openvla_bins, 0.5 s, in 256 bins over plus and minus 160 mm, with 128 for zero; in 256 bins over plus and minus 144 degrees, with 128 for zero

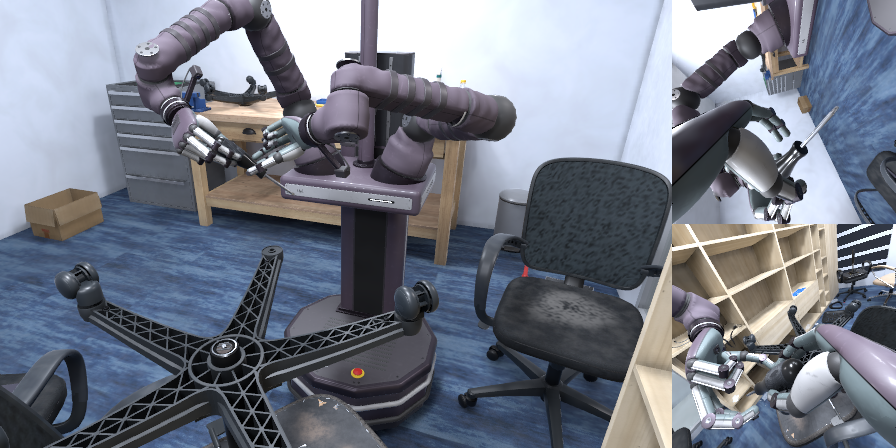R -210 -142 914, 81 55 22, -3 41 -91, 28, tips 15 20 140, 24 63 141, 6 62 140, -9 36 58, -23 35 52. L -167 -125 924, -88 43 20, -1 41 -91, 69, tips 15 0 139, 24 -84 141, 6 -84 140, -9 -32 70, -23 -31 63. Camera 1370, 0 -91 -41

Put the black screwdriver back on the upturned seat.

125 126 127 126 119 136 29 128 128 128 128 128 128 128 128 128 128 128 128 128 128 128 160 156 105 136 120 123 154 128 128 128 128 128 128 128 128 128 128 128 128 128 128 128
